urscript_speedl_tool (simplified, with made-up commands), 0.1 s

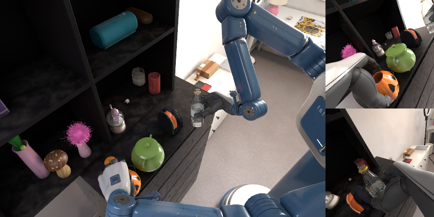R 175 813 718, -83 55 -2, 8 16 98, 50, tips 22 27 177, 29 98 178, 5 99 178, -18 96 172, -40 94 155. L -144 862 370, 1 97 26, 39 23 -89, 93, tips 22 -7 176, 30 -120 178, 6 -121 178, -17 -117 173, -39 -119 155. Camera 956, 0 75 66, 100 0 0

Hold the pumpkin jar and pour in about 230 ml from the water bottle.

right: speedl(in_tool([0.056, 0.223, 0.044, -0.53, 0.22, 0.11]), a=5)
right: rq_move(189)
right: set_thumb([0.000, 0.000, 0.000])
right: set_index([0.000, 0.000, 0.000])
right: set_middle([0.000, 0.000, 0.000])
right: set_ring([0.000, 0.000, 0.000])
right: set_little([0.000, 0.000, 0.000])
left: speedl(in_tool([0.000, -0.001, 0.000, 0.00, 0.00, 0.00]), a=5)
left: rq_move(109)
left: set_thumb([-0.009, -0.003, 0.008])
left: set_index([0.000, 0.000, 0.000])
left: set_middle([0.000, 0.000, 0.000])
left: set_ring([0.000, 0.000, 0.000])
left: set_little([0.000, 0.000, 0.000])
